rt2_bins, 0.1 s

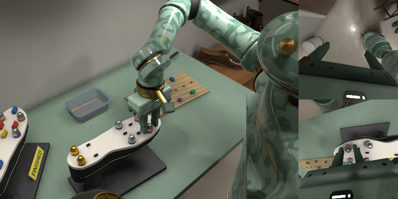R 397 -103 188, 0 0 -100, 56 83 0, 30. L 202 579 301, 0 0 -100, 0 -100 0, 110. Base. Camera 273 466 787, 16 -74 -66, -97 -23 2

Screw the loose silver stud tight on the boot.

0 128 128 128 128 128 163 186 128 128 128 128 128 128 0 128 128 128
